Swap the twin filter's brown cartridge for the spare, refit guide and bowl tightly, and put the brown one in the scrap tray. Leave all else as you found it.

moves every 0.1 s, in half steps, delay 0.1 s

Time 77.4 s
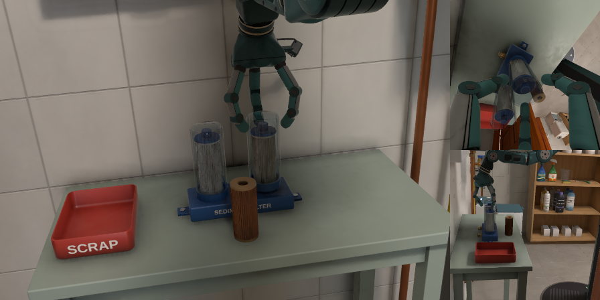C524 R511574445502597476511476403065t500459653i536521652m464521653e530509379

Rt500506499i493496499m507496498
Rt500519494i477486491m524486491
Rt500531486i462478478m539478477
Rt500538480i456474469m545474468
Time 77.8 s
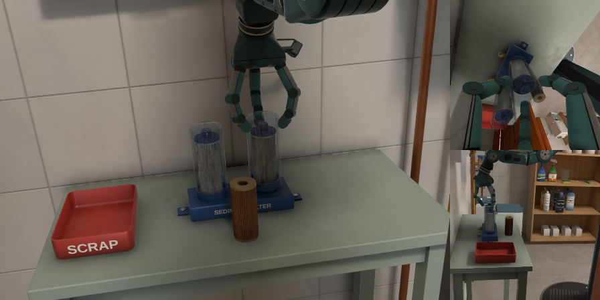C524 R511574445502597476511476403053t500466652i530518652m469518652e530509379

R502498499500510500500t500536481
R502498499499538498500
R503498498497568499500
R503498498498592501500
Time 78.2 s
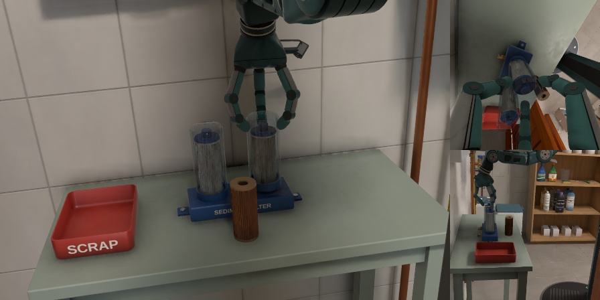C524 R512574446498597476491476403051t500467651i530517652m470517652e529509378

R504498495500604500500
R502498496500608500500
R501498494498610501500
R499498496498610501500
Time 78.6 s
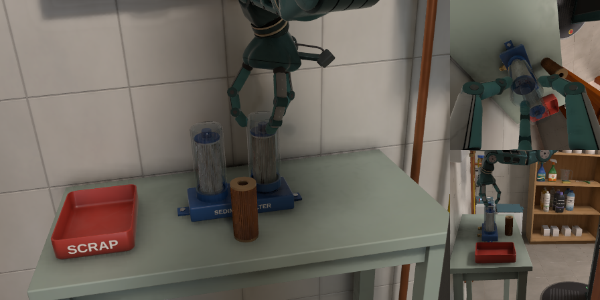C524 R512574445481597485426476437051t500467651i530517652m470517652e528508379

R499498496497608499500
R498498497498608501500
R498498497500610500500
R496498498500610500500
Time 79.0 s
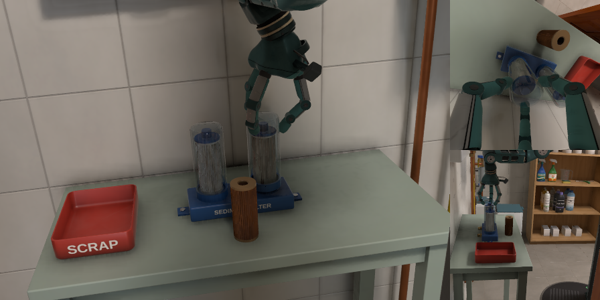C524 R512574445476597503404476512051t500467651i530517652m470517652e527504382

R496498498499610503500
R496498501499610503500
R496498501501608502500
R494498502501610502500
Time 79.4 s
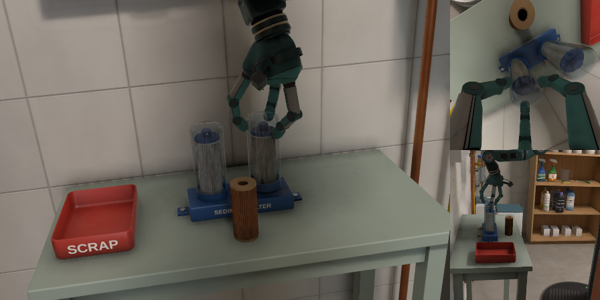C524 R512574444487597519444477580051t500467651i530517652m470517652e527500385

R495498503501610502500
R495498503501610502500
R496498505501610502500
R497498507503610501500
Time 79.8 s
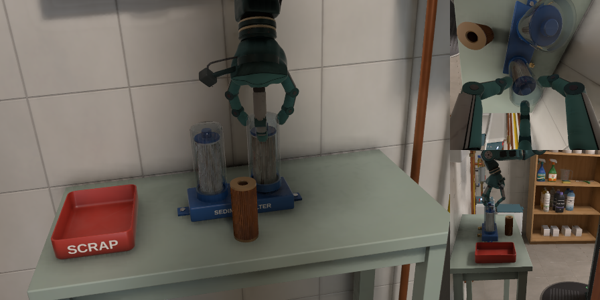C524 R511574444506597523520476595051t500467651i530517652m470517652e528499386

R499498506503610501500
R499498506503610501500
R500498507503610501500
R502498506503612501500
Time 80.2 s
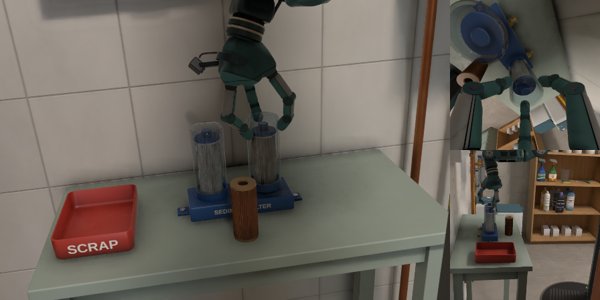C524 R511574445521597511584476549051t500467651i530517652m470517652e530503384

R503498505502610499500
R503498505502610499500
R505498504502610499500t500534482i456476469
R505498504502610499500i456476469
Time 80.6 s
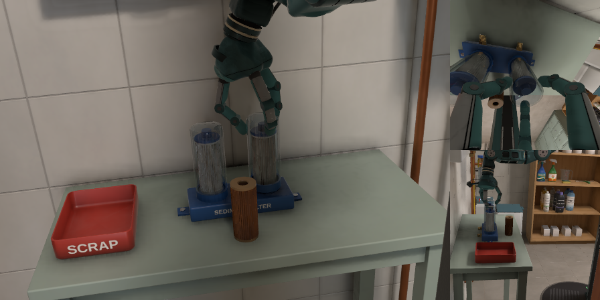C524 R511575445523597492593476471051t500467651i530517652m470517652e530507381

R507498503501606497500i456476469
R506498501501592497500t500534483i456476470
R504498499502572499500i456476470
R503498501502540499500i456476469
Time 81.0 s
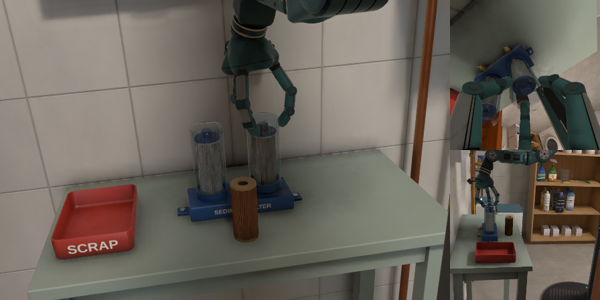C524 R511575445513597480555476420051t500467651i530517652m470517652e530509379

R502496499i456476469
Ri456476469
Ri456476469m545475469
Rt500523490i468483483m532482483
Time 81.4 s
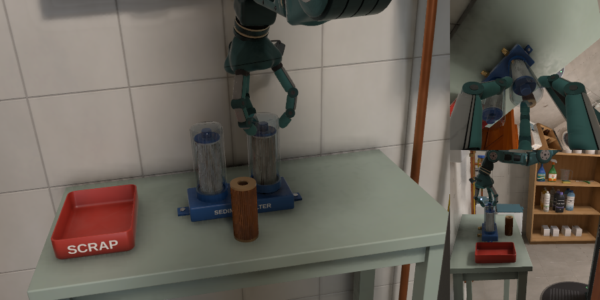C524 R511575445510597479540477411051t500467651i530517652m470517652e530510378

Rt500506499i492496498m509495498
R502494499t500499500i501500500m499500500
R502494499t500499500
R502494499499490498500t500499500i501501500m499501500
R501496497499462498500t500499500i501501500m499501500
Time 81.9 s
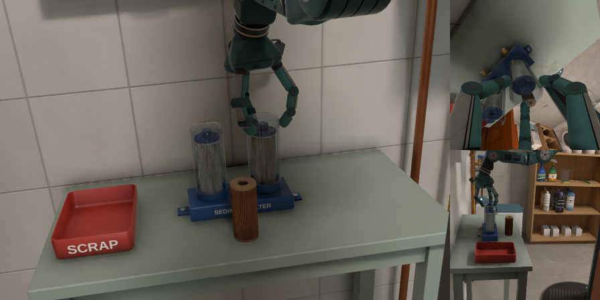C524 R511574445510597478540476411056t500464652i532518652m468519652e530510378

R498498497500432500500t500498500i503502500m498501500
R498500497498408501500t500498499i502501500m498501499
R498500497498396501500t500498499
R499500498500392500500t500499499
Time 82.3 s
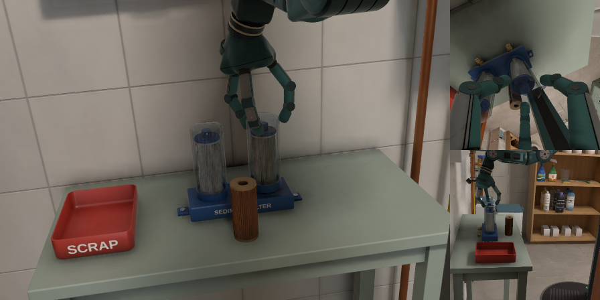C524 R511574445519597485575475439061t500462652i534519652m466520652e530509379

R501500497500390500500i501501500m499500500
R501500497500390500500t500499501
R501500497500390500500
R501500497498390501500t500499501i501501500
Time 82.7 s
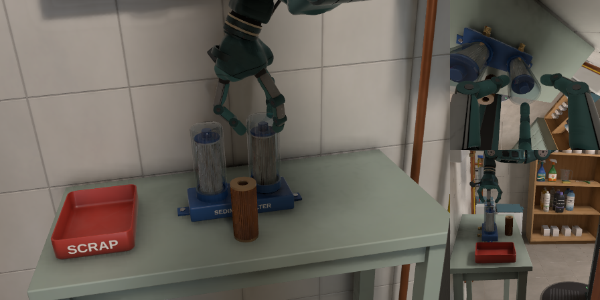C524 R511574445525597504596475514063t500461651i534520652m465520652e530506381

R501498497498390501500t500499501m499500501
R503500498500392500500
R502500499500392500500
R503500498500390500500
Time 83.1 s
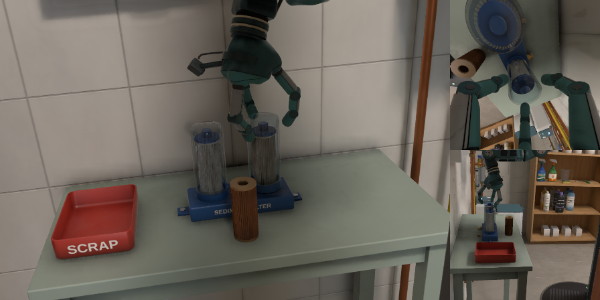C524 R512574445514597521555475580065t500459652i535520652m464521652e529502384

R503498498500390500500
R503498501500392500500
R501500502500390500500
R501500502499390498500
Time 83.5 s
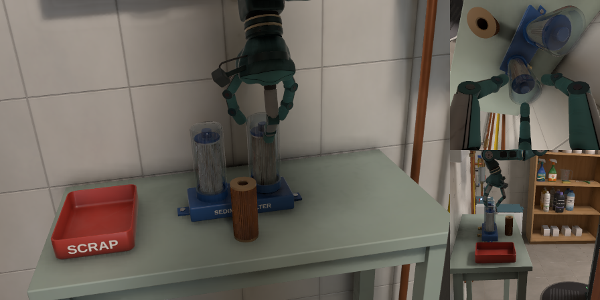C524 R512574445494597524478475594066t500459653i535520652m464521653e528500385

R501500502499390498500
R501500502500392500500
R501500502500390500500
R499500503500390500500
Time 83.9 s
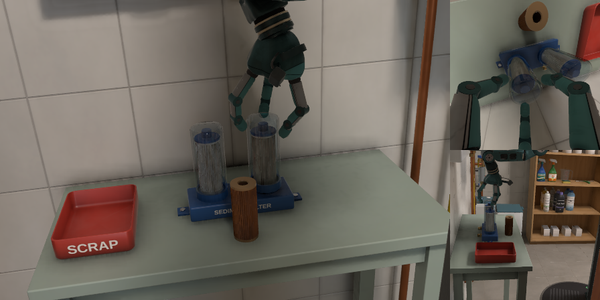C524 R512574445478597512415476547066t500459653i535520652m464521653e527501384

R499500503502390499500
R498500501502392499500
R498500501500392500500
R499500503500390500500
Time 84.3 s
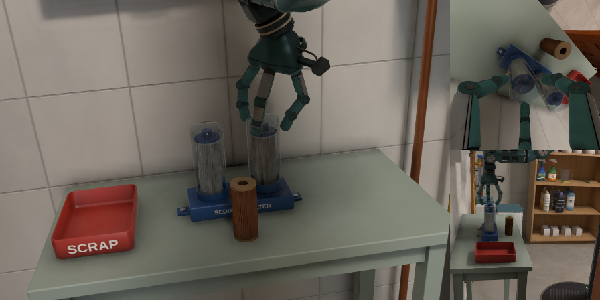C524 R512574445477597492408476469066t500459653i535520652m464521653e527505381

R499500503500390500500
R498500501500392500500
R496500501501396502500
R497500499501408502500
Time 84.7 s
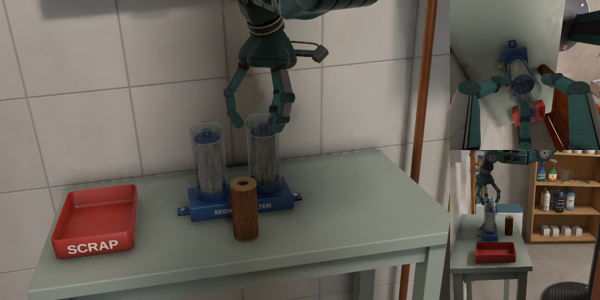C524 R512574445490597477460475412066t500459653i535520652m464521653e529508379

R500500500502428499500
R500500500502460499500
hold
hold
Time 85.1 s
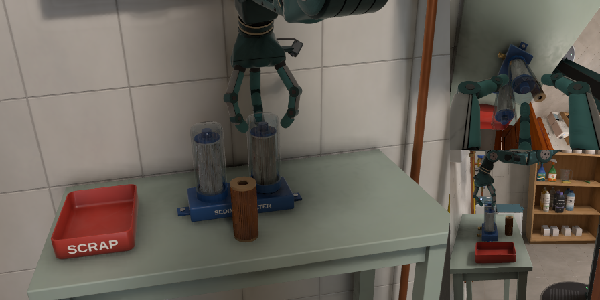C524 R511574445503597476510476403066t500459653i535520652m464521653e529509378

Rt500501500m501499500
Rt500507500i495497500m506496500
Rt500511500i490494500m510494500
Rt500507498i491495498m509495497
Rt500519493i477487491m524486490
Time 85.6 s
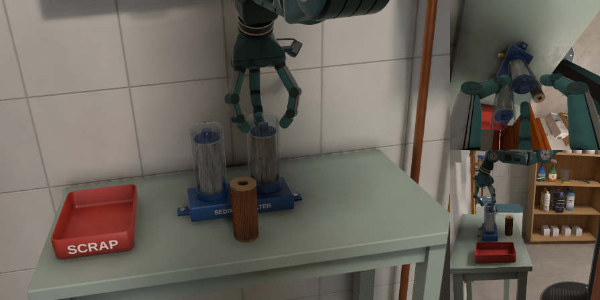C524 R511574445503597476511476403057t500464653i532518652m468518653e529510378

Rt500532485i462478477m539477476
Rt500538481i457475470m544474469
R500498500498524501500
R503498501498556501500t500536481
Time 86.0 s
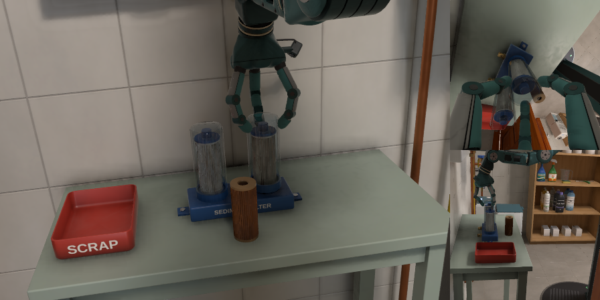C524 R512574445503597477511476403052t500466652i529517652m470517652e530510378

R502498499498582501500
R503498498500598500500t500536482
R503498498499608498500
R502498496497610499500
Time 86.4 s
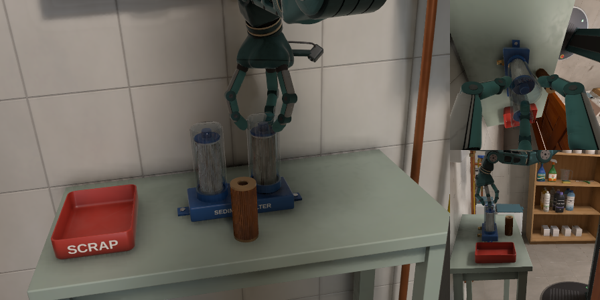C524 R512574445491597478467476409052t500466651i529517651m470517652e529509378

R501498497498608501500
R501498497498610501500
R501498497500610500500
R499498498500610500500
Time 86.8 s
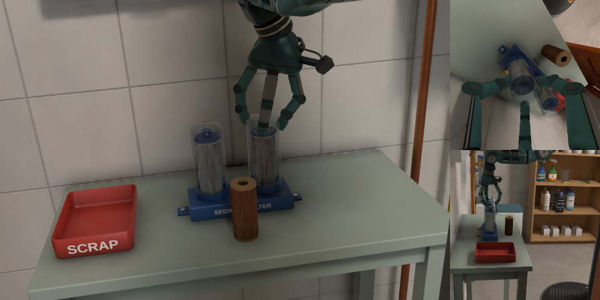C524 R512574445478597491410476463052t500466651i529517651m470517652e527506381

R499498498499610503500
R499498498499610503500
R497498499499610503500
R497498499501610502500
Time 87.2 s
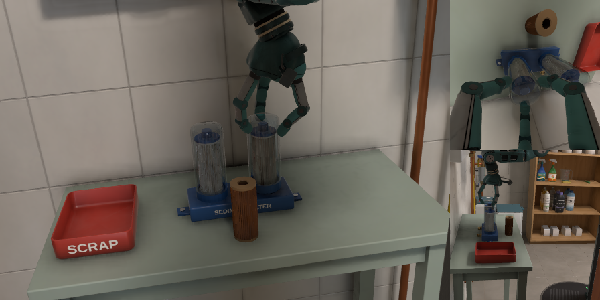C524 R512574445480597513417476550052t500466651i529517651m470517652e527501384

R497498499501610502500
R497498499501608502500
R497498502502610503500
R497498502502610503500
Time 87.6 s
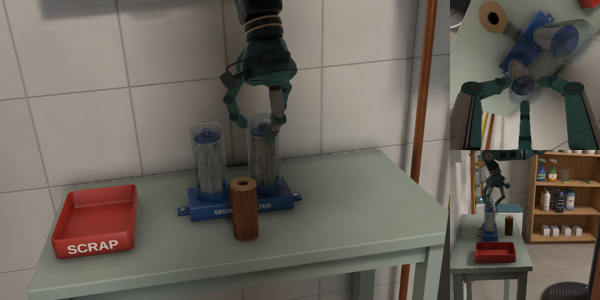C524 R511574444496597523480476595052t500466651i529517651m470517652e527499385

R497498502501610502500m543474469
R498498504501612502500m543474469
R498498504503612501500m543474469
R499498503503612501500m543474469
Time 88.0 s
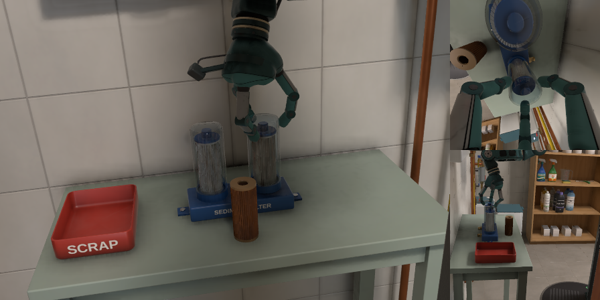C524 R511574445515597519556476579052t500466651i529517651m470517652e529501385

R501498504503610501500m543473469
R501498504503610501500m543473469
R502498503503612501500m543473469
R502498503502610499500m543473469
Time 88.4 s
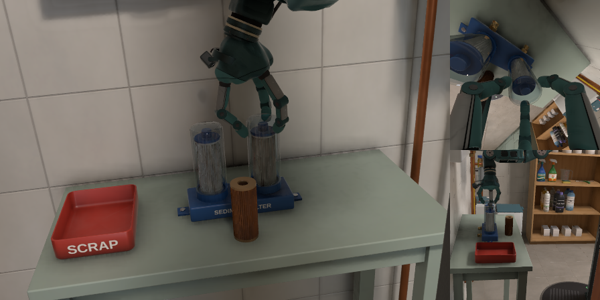C524 R511574445524597504595476522052t500466651i529517651m470517652e530505382

R502498503502610499500m543473469
R504498502502610499500t500535483m543473469
R504498502502600499500m543473469
R503498501502586499500m543473469
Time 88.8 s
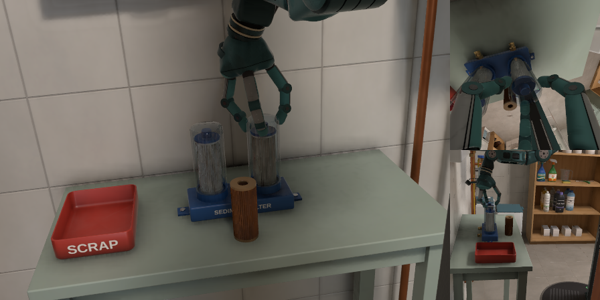C524 R511575445518597484574476437052t500466651i529517651m470517652e531509379

R501498502502556499500m543473469
R500498500499524498500m543473469
Rm543473469
Rm543473469
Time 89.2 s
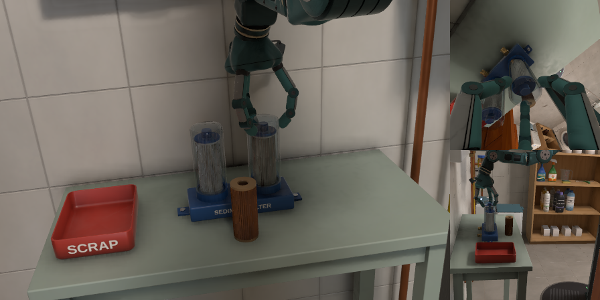C524 R511575445509597478540476411052t500466651i529517651m470517652e530510379

Rm543473469
Rm543473469
R500496500m543473469
Rm543473469
Rm542473469
Rm543473469
Rm542473469
Rm542472469
Rt500524490i470483484m531480483
R499494498t500506499i492496498m508495498
R499492498t500499500i501500500m499500500
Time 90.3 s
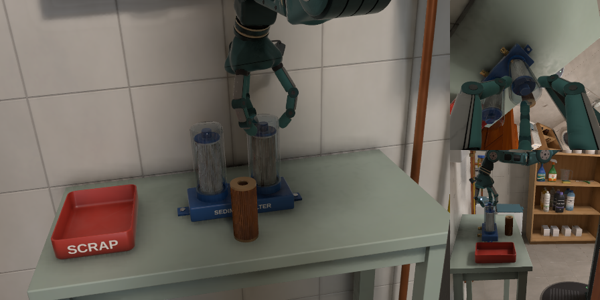C524 R511575445510597478540476412052t500465651i529517652m470517652e530510378

Rt500499500
R499494498500490500500t500499500i501501500m499501500
R499494498500462500500t500499500i501501500m499501500
R498498497500432500500t500497500i502501500m497502500
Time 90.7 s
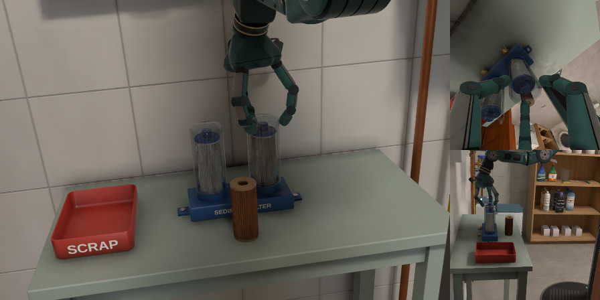C524 R511574445511597479546476414058t500463652i532518652m468519653e530510378

R498500497500408500500t500497499i502501499
R498502497500396500500t500499499m498501499
R499502498500392500500t500499500i502501500m499501500
R501500497500390500500t500500501
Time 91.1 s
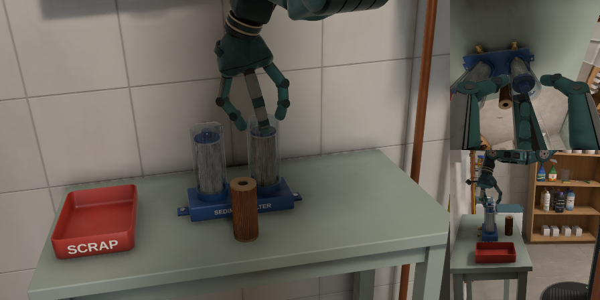C524 R511573445523597491590476464063t500460651i534519651m465520652e530509379

R501500497500390500500t500499501
R501500497500392500500
R502500496500390500500
R503498498500390500500i501501501
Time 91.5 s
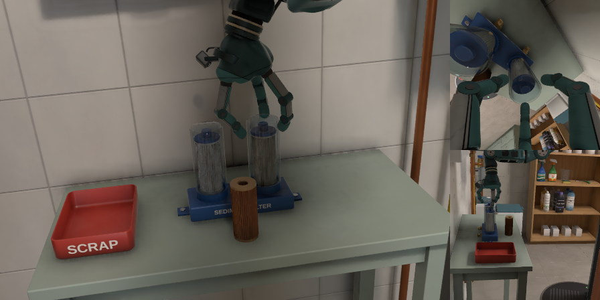C524 R511574445523597509591475533065t500459652i535520652m464521653e530505382

R502500499500390500500
R502500499499392498500
R502498499499392498500
R502498499500392500500
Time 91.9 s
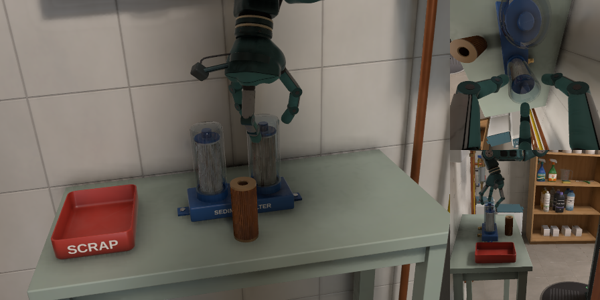C524 R512573445507597524527475593066t500459652i536521653m464521653e529502384

R503500501500390500500
R503500501500390500500
R501498502500390500500
R501500502499390498500
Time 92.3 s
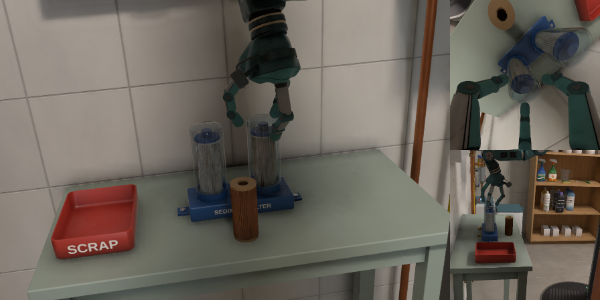C524 R512573445487597521450475583066t500459652i536521653m464521653e528501385

R501500502499390498500
R501500502500392500500
R499500503500392500500
R499500503500390500500
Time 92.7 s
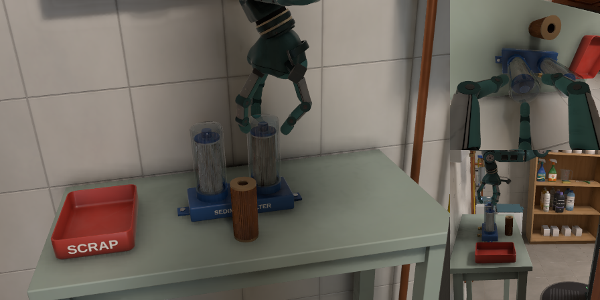C524 R512573445476597505405475519066t500459652i536521653m464521653e527502383

R499500503502390499500
R499500503502392499500
R498500501500392500500
R498500501500390500500
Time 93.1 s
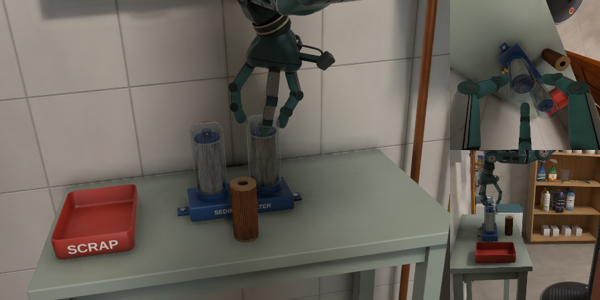C524 R512573445481597486422476443066t500459652i536521653m464521653e528506381

R498502501500392500500
R498500501500394500500
R498500501501408502500
R497500499501428502500
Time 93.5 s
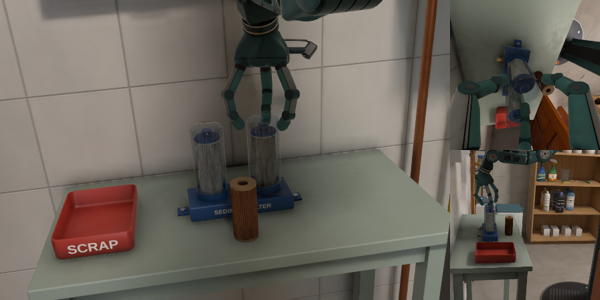C524 R511573445497597476487475404066t500459652i536521653m464521653e529508379

R500500500500462500500
R502500499500488500500
hold
hold
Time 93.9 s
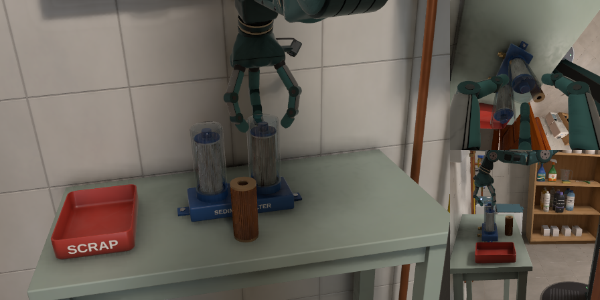C524 R511573445503597476511476404066t500459652i536521653m464521653e529509379

hold
hold
R500502500
hold
hold
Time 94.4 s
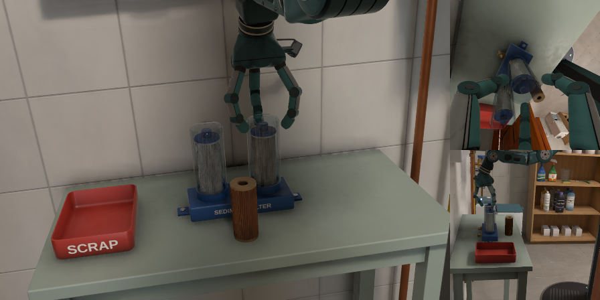C524 R511574445503597476511476404066t500459652i536521653m464521653e530509378

Ri498499500m501499500
Rt500506501i494496500m506497500
Rt500511501i490494500m510494500
Rt500507499i491495498m509495498
Rt500519493i476486489m523486490
Rt500532484i461477475m539478476
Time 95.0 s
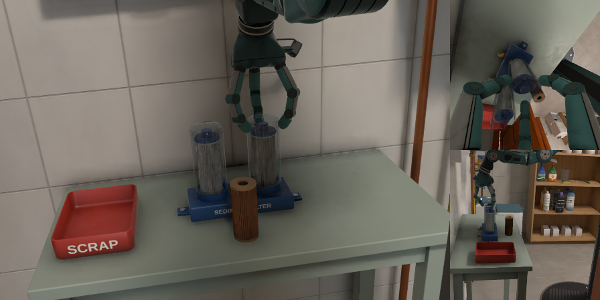C524 R511574445502597476511476404056t500464654i531518653m469518653e530509379

R500500500500502500500t500538480i456474468m544475468
R503498501500524500500m543475469
R503498501500554500500
R504498499499580498500
